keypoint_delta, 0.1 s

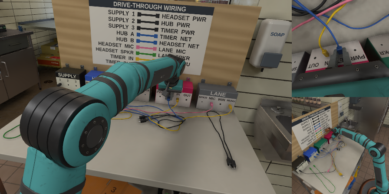R 147 435 858, 7 89 44, -99 0 16, 15. Base. Camera 490, 3 46 89, 100 -6 0

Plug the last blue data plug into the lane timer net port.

R499501499486500503515500499 B500500500
